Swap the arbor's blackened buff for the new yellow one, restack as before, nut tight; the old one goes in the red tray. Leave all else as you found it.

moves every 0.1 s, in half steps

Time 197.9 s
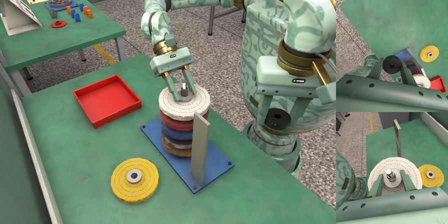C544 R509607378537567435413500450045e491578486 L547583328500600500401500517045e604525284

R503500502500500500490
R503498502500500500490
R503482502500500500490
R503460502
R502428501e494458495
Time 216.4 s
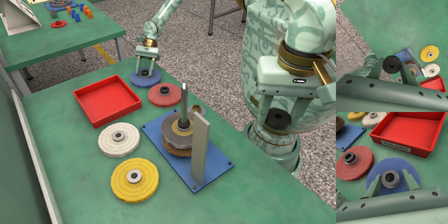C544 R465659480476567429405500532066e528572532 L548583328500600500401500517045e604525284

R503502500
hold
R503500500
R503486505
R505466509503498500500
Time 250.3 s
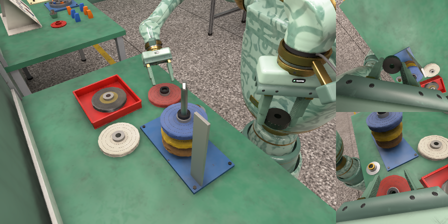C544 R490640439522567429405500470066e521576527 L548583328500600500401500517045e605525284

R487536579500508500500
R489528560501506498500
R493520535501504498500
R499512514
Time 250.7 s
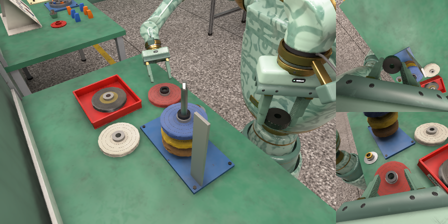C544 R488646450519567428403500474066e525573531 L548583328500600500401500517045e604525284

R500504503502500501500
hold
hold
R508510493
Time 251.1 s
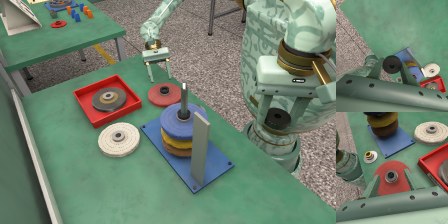C544 R488646451519567429403500474066e526574531 L548583328500600500401500517045e604525284

R513524487
R517538485
R517548485
R511544489
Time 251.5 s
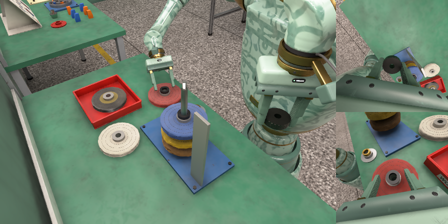C544 R491655447519567429403500474066e524577529 L548583328500600500401500517045e604525284

R504534495e486510489
R503520500e492504494
R500506500
R502502501
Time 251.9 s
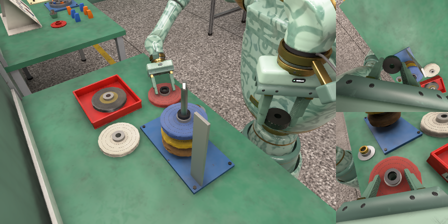C544 R492659447519567429403500474066e522579527 L548583328500600500401500517045e604525284

hold
hold
R502502501500500500460
R502502501500500500460
R502502501500500500460
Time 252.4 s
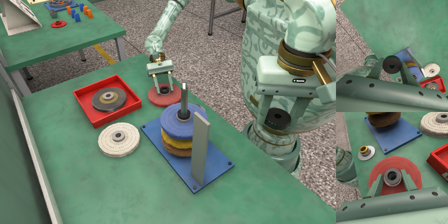C544 R491659447519567428403500474044e522579527 L548583328500600500401500517045e604525284

R502502501500500500490
R502498501500500500490
R500486500500500500490
R501468498
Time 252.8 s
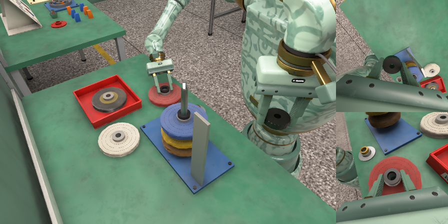C544 R491658447519567428403500475044e523579528 L547583328500600500401500517045e604525284

R502450497500498500500
R501438496
R502436491500496500500
R503438487500496500500
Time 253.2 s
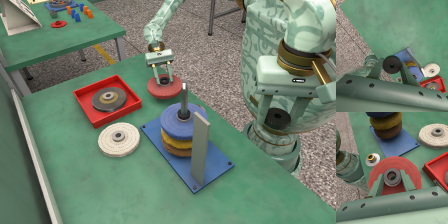C544 R492646446520568429404500473044e525574530 L548583328500600500401500517045e604525284

R505438481500496500500
R507440475498496499500
R507440468497496500500
R508438463499494502500
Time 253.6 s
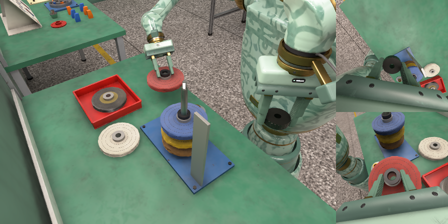C544 R494631439523567430405500469044e525571531 L547583328500600500401500517045e604525284

R509438459500494500500
R511440457498496499500
R512438456498496499500
R511436453499494502500
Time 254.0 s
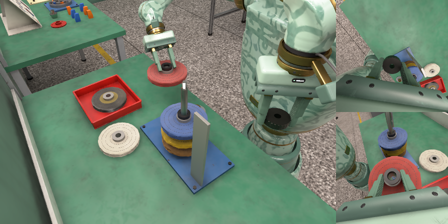C544 R496618430526567431406500465044e522571528 L547583328500600500401500517045e604525284

R510438452
R511440453498496499500
R512440456498494499500e467494474
R509438456
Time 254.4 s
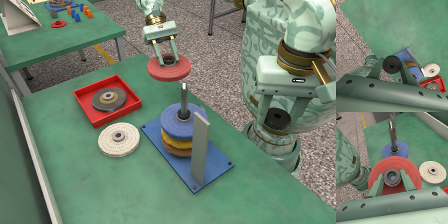C544 R498604420528567432408500462044e515571523 L547583328500600500401500517045e604525284

R509438456500496500500
R510438455500494500500
R511438453
R512438449497496500500
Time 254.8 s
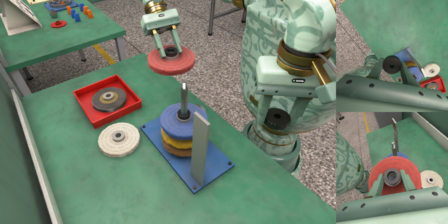C544 R501591409531568433409500458044e506569515 L547583328500600500401500517045e604525284

R517440437497494500500
R518446425498494499500
R522466413500494500500
R527486407499494502500e455490411
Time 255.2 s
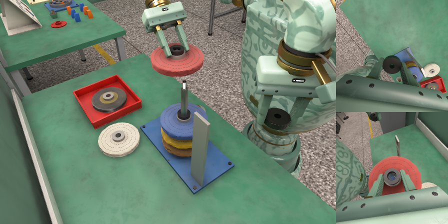C544 R505582392534568435411500454044e495567498 L547583328500600500401500517045e604525284

R527504414497494500500e466496423
R523516429497494500500
R513518457
R506514482
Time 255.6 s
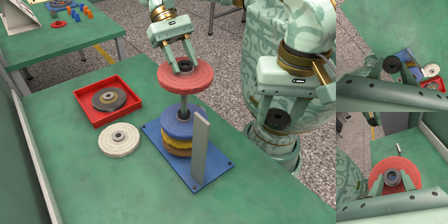C544 R509585379536567436413500451044e490567484 L547583328500600500401500517045e604525284

hold
hold
hold
hold
R500506503
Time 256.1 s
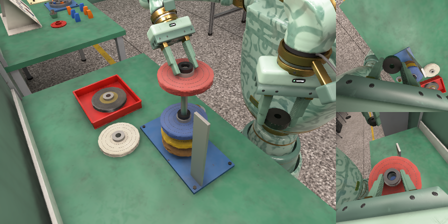C544 R509585378536567435413500451044e490568484 L547583328500600500401500517045e604525284

R500514503
R500520503
R500526503
R500530500
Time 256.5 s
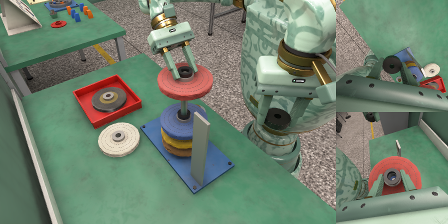C544 R509589379536567435413500451044e490570485 L547583328500600500401500517045e604525284

R500532500
R502536501
R502546501
R503568500
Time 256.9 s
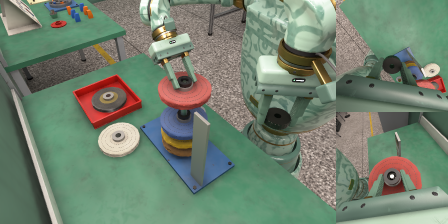C544 R509599379536567435413499451044e491574485 L548583328500600500401500517045e604525284

R502580501
R502578501500498500500
R502564501
R502542501
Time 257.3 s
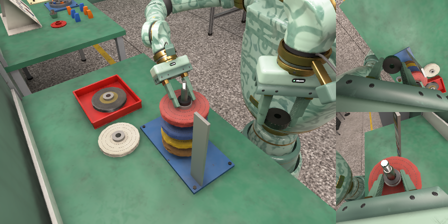C544 R509616379537567436413500450044e492583486 L547583328500600500401500517045e604525284

R500518500
R502504501
hold
hold
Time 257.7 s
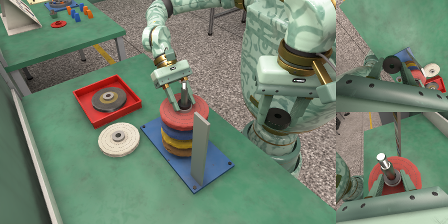C544 R509618379537567435413500450044e493584486 L548583328500600500401500517045e604525284

R502502501500500500521
R499498504
R491492518
R481486531502502501500
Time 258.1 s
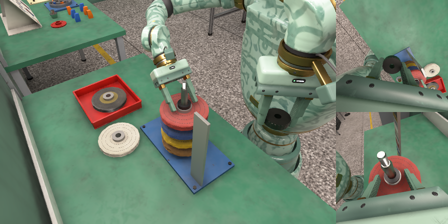C544 R508617380537567435413500450065e493583488 L548583328500600500401500517045e604525284

R469478549502510501500
R456474559500518500500
R443482557500528500500
R433496547500534500500
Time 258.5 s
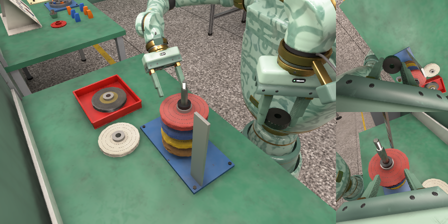C544 R498613392527567431407500463065e498580500 L548583328500600500401500517045e605525284

R427512532500536500500
R424524519500538500500
R427534509500538500500
R432542503500536500500e503508500
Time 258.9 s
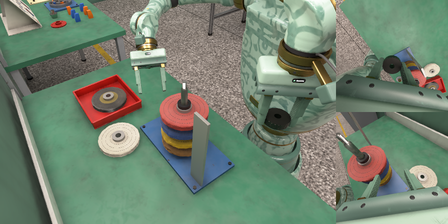C544 R482618397507567426400500490065e501581505 L548583328500600500401500517045e604525284

R434548497499536502500
R438554492500538503500
R442556490502538501500
R441556487500538500500
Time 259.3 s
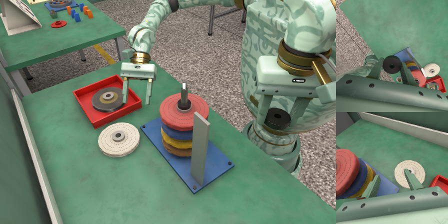C544 R467629395487567427402500518065e500585502 L547583328500600500401500517045e604525284

R443558486499538502500
R443558486500538503500
R449552488502534501500
R457544489500530500500
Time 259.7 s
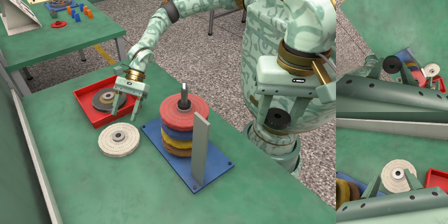C544 R456641393469567433409500542065e500594495 L547583328500600500401500517045e604525284

R475528493499518502500
R490514497
R498506499
R501502498500502500500
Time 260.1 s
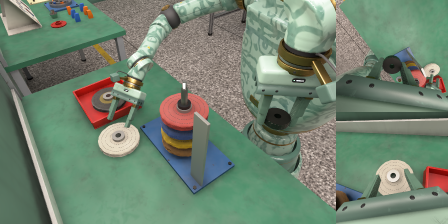C544 R451646391462567436414500551065e500597492 L548583328500600500401500517045e604525284

hold
hold
R498508493
R494520485
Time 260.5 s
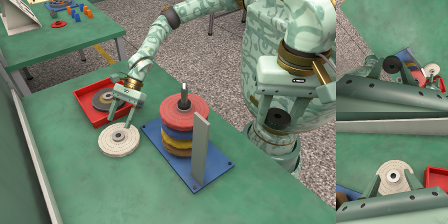C544 R451647391462567437415500552065e500598491 L548583328500600500401500517045e604525284

R493536479
R493548479
R495544486
R499532494
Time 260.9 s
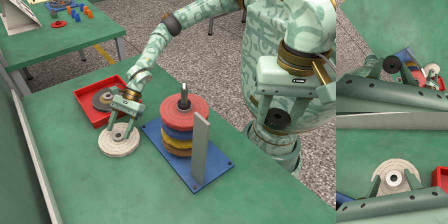C544 R449657386462567437415500552065e501603485 L547583328500600500401500517045e604525284

R500516500
R500506503e496496499
Re496494499
hold
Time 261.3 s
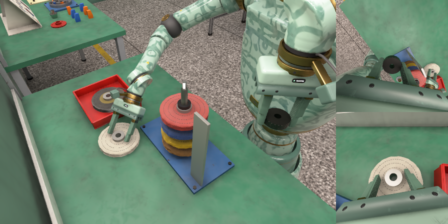C544 R449659386461567437415500552065e501603484 L547583328500600500401500517045e604525284

hold
R500500500500500500460
R500498500500500500460
R500498500500500500460
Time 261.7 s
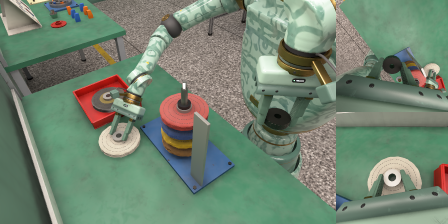C544 R449659386461567437415500552045e501603484 L547583328500600500401500517045e604525284

R500498500500500500490
R503496500500500500490
R502480501500500500490
R502460501500498500500
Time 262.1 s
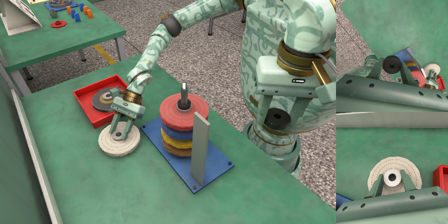C544 R449656386462567437415500552045e500603484 L547583328500600500401500517045e604525284

R508432499500486500500
R520406498500474500500
R531398496500470500500
R538398494500470500500
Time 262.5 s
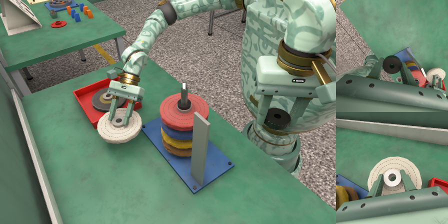C544 R454637386473567431407500536045e497592489 L547583328500600500401500517045e604525284

R541398494500468500500
R542398495500468500500
R545400495500468500500
R548398494498468499500
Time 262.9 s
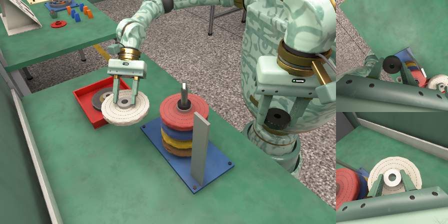C544 R462618385488568427401500516045e494580492 L547583328500600500401500517045e604525284

R548400494498468499500
R552400492500468500500
R556402490500468500500
R563408491500468500500
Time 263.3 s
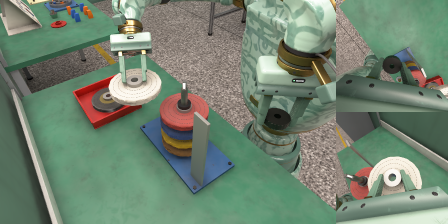C544 R473596384506568427400500492045e493571492 L547583328500600500401500517045e604525284

R573418488498468499500
R584432487498468499500
R595456486500468500500
R604480485500468500500
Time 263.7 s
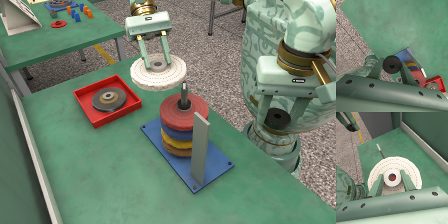C544 R494582381525568431406500465045e491566488 L547583328500600500401500517045e604525284

R597500487498470499500
R583514489498474499500
R553514494500484500500
R525510497500492500500
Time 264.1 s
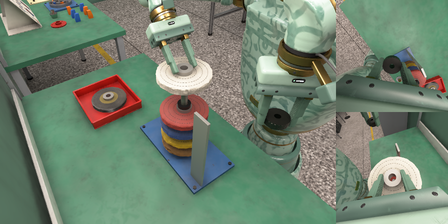C544 R509584379536567435413500452045e490567484 L547583328500600500401500517045e604525284

hold
hold
R502498501
hold
R502500501e500494503
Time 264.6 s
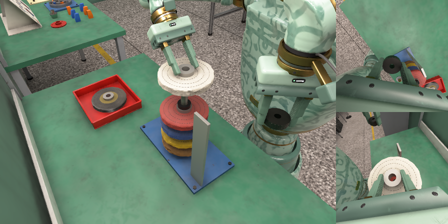C544 R510585379537567436413500450045e490568483 L547583328500600500401500517045e604525284

R500508500
R500518500
R499526502
R500528503
